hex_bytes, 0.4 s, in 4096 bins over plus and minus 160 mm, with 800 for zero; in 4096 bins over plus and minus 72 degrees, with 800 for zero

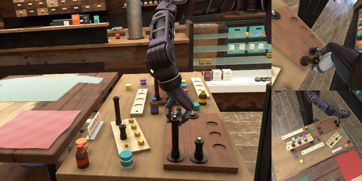R 96 322 595, -31 95 4, 94 31 -10, 12, tips 12 21 104, 13 54 105, 5 37 59, -8 34 53, -17 33 48. Base. Camera 477, -2 34 94, 100 7 0

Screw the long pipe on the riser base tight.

7F980280C8019ABCFDFFF80F8327E980F7C47DC8018017E18017FE7E47F98077DC800800800
